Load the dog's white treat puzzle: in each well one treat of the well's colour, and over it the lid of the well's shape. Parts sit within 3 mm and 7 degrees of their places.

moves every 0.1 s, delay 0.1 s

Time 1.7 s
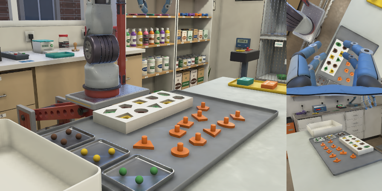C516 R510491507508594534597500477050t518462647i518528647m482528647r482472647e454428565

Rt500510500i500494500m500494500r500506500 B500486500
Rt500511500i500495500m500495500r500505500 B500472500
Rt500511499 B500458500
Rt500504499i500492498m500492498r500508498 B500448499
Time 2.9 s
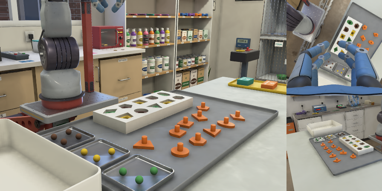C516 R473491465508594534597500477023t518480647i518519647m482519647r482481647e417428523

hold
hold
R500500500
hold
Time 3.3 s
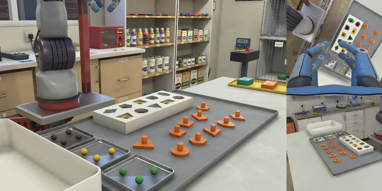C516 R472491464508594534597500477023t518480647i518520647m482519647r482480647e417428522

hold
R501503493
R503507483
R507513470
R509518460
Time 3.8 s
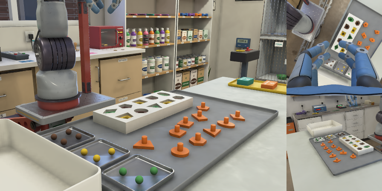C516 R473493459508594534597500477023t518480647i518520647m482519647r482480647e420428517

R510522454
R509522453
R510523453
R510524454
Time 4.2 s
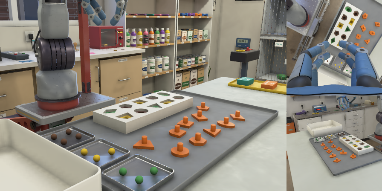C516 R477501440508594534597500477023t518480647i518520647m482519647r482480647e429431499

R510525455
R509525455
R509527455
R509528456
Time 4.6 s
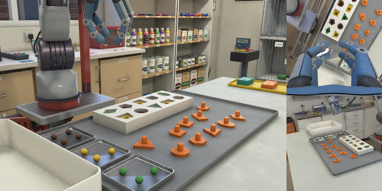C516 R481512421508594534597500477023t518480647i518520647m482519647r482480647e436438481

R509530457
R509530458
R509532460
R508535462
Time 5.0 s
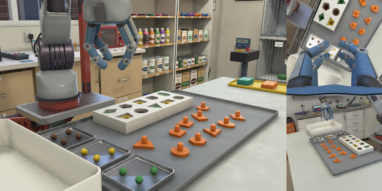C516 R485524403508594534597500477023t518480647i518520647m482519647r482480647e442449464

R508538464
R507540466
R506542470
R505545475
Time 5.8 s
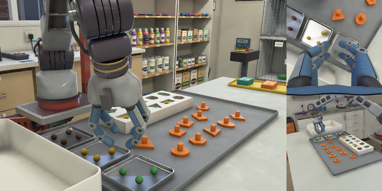C516 R490559382508594534597500477023t518480647i518520647m482519647r482480647e450472443

R500513500
hold
hold
hold
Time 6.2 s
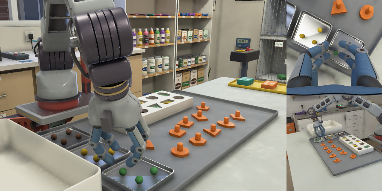C516 R490564382508594534597500477023t518480647i518520647m482519647r482480647e450473442

hold
R502505500
R504510500
R503513500
R501512500
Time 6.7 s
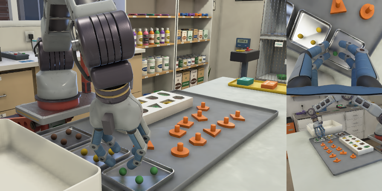C516 R491567382508594534597500477023t518480647i518520647m482519647r482480647e451474441

R500508500
hold
hold
Rt500503500i500497500m500497500r500503500
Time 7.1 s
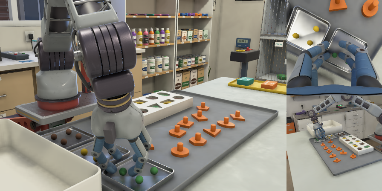C516 R491569382508594534597500477023t518480647i518520647m482519647r482480647e451475441

Rt500505500i500495500m500495500r500505500
R500500499t500505500i500495500m500495500r500505500
Rt500505500i500494500m500494500r500505500
Rt500505500i500494500m500494500r500505500
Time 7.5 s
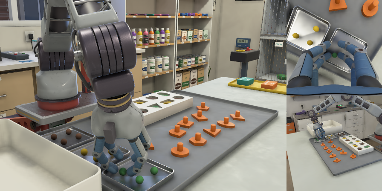C516 R491569382508594534597500477014t518485647i518515647m482515647r482485647e451475441

Rt500505500r500505500
Rt500502499i500496498m500495498r500505498
Ri500497498m500495497
Rt500500499
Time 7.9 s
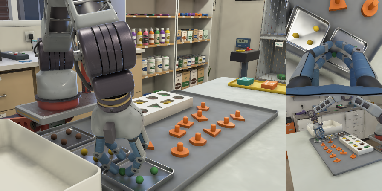C516 R491569382508594534597500477004t518490646i518510646m482513647r482486647e451475441

R500499500
R500491501
R500482504
R498476514r500505498
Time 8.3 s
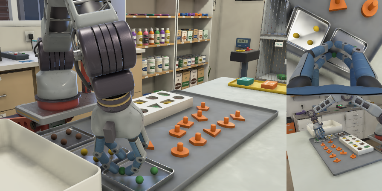C516 R491567382508594534597500477003t518490646i518508645m482513646r482486647e451473442

R495476527
R492481541
R491490550
R490497555
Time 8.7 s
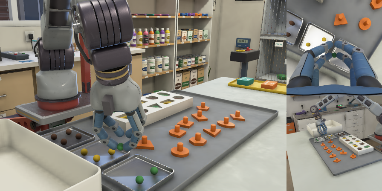C516 R488559395508594533597500477003t518490646i518508645m482513646r482487646e447459454

R490499555
R490499555
R490500555
R490500555
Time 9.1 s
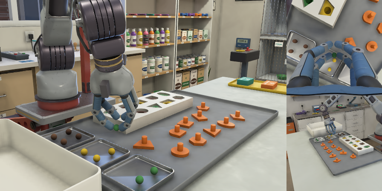C516 R484558418508594533597500477003t518490646i518508645m482513646r482487646e443446469

R490500555
R489499555
R490500554
R490501552
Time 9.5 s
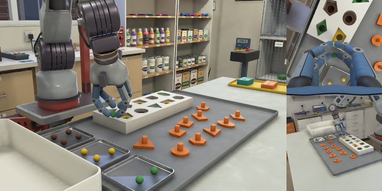C516 R480559441508594533597500477003t518490646i518508645m482513646r482487646e438437484

R492503547
R494505533
R497507518
R498505506
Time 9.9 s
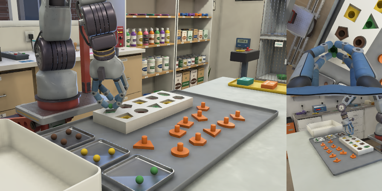C516 R477560457508594533597500477003t518490646i518508645m482513646r482487646e436434492

hold
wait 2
Rt500499500i500501500m500496499r500504499
R500501499t500496500i500505500m500500499r500500499
Rt500492501i500509501m500504500r500496500
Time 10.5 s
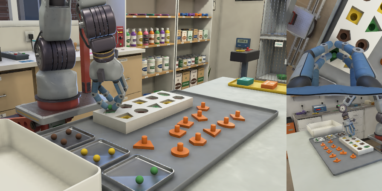C516 R477561458508594534597500477003t518489646i518509645m482513646r482486646e436434492

Rt500492501i500510502m500506500r500494500
Rm500506501
Rm500504500
hold
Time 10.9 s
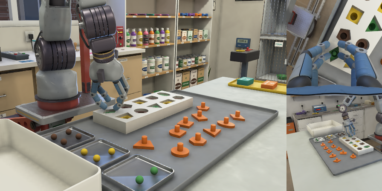C516 R477561458508594534597500477021t518481646i518518647m482519647r482481646e436434492

Ri500501500
hold
R500500499
R498497495
R494494488
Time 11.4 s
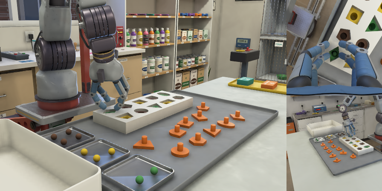C516 R477561458508594534597500477023t518481647i518519647m482520646r482480646e436434491

R487494474
R481497461
R477499453
R476501452
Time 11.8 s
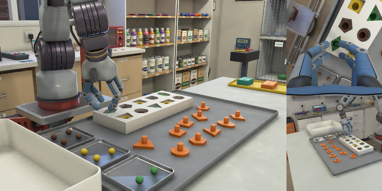C516 R470559446508594534597500477023t518481647i518519647m482520646r482480646e434436484

R476504453
R478507457499500501500
R485510469
R492512483
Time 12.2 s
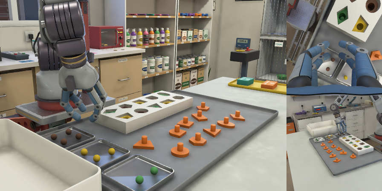C516 R461561427508594533597500477023t518481647i518519647m482520646r482480646e433441473

R497509494
hold
hold
hold
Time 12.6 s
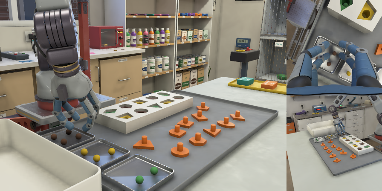C516 R460564424508594533597500477023t518481647i518519647m482520646r482480646e433443471

hold
hold
R501500500
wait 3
R499506500
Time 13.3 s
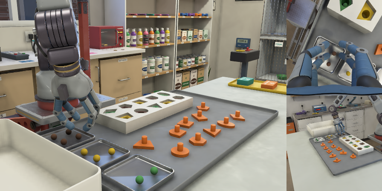C516 R460564424508594533597500477023t518481647i518519647m482520646r482480646e433443471

R499512499
R499514499
R500512500
R500507500
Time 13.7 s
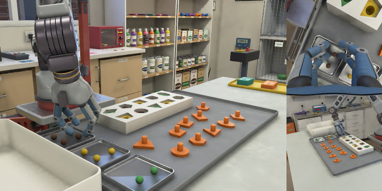C516 R460569424508594533597500477023t518481647i518519647m482520646r482480646e434444468

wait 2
Rt500502500i500498500m500499500r500501500
R500500500501500500500t500505500i500494500m500496500r500505500
hold
Rt500505500i500494500m500496500r500505500
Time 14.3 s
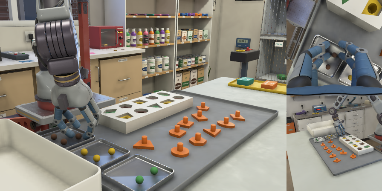C516 R460569424508594534597500477017t518484647i518517647m482518646r482482647e434445467

Rt500505500i500494500m500496500r500505500
Rt500505500m500496500r500505500
Rm500496500r500505500
Rt500501499i500497499m500498499r500503499
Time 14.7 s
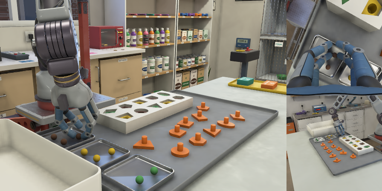C516 R460569424508594534597500477005t518490647i518510647m482515647r482487647e434445467

Rt500502499i500495498m500495498r500505498
R500499501
R500492501
R502483502r500504498
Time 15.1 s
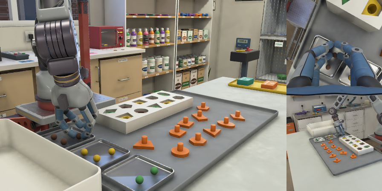C516 R460568424508594534597501477000t518492646i518506645m482514646r482488647e434444468

R510476508499500500500
R520475517
R530482527
R537491533
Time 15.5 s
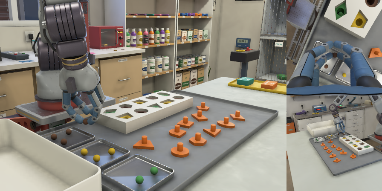C516 R467559431507594533597500477000t518492646i518506645m482514646r482488646e435440477

R541497536
R541499536
R541500536
R540500536
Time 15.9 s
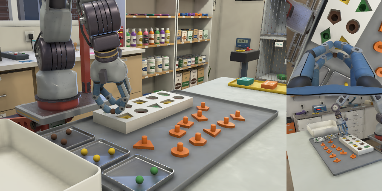C516 R484558446507594533597501477000t518492646i518506645m482514646r482488646e441438485

R539502534
R535504531
R525507522
R513508513
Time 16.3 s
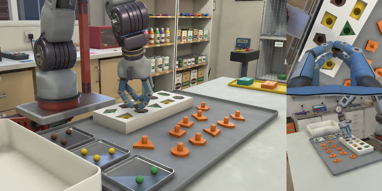C516 R498560458507594533597501477000t518492646i518506645m482514646r482488646e446438489

R505506505
hold
hold
hold
R500500499t500499500i500500499m500496499r500503499
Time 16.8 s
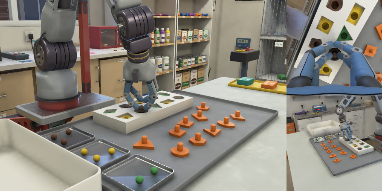C516 R500561460508594533597500477000t518492646i518506645m482514646r482488646e448438489

Rt500495500i500505500m500500499r500499499
Rt500491501i500511501m500504500r500494500
Rt500490501i500513502m500505500r500493500
Rm500505501r500494501
Rt500497500m500503500
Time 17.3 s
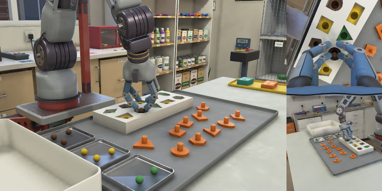C516 R500562459508594533597500477018t518482647i518516646m482518646r482483646e448438489

Ri500502500m500501500
R500500500501500500500
hold
hold
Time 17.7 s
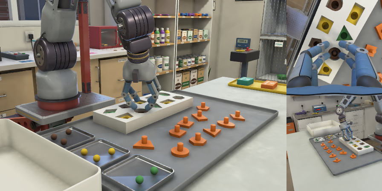C516 R500561459508594534597500477023t518481647i518519647m482519646r482481647e448438488

hold
hold
R499496495
R497493488
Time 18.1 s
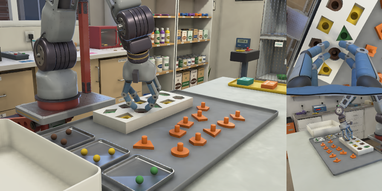C516 R500561459508594534597500477023t518481647i518519647m482519646r482481647e448438488

R492494474
R488497461
R486499452
R485500449
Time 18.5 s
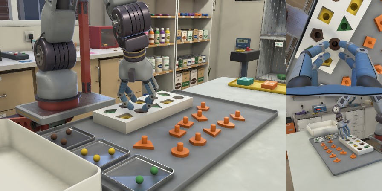C516 R496559447508594534597500477023t518481647i518520647m482519646r482481647e447441481

R485501448
R485501448499500500500
R485500449
R485501450
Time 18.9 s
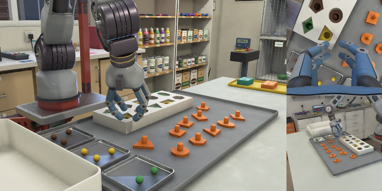C516 R490559425508594534597500477023t518481647i518520647m482519646r482481647e446447469

R486504451
R487507456
R491511469
R495512483
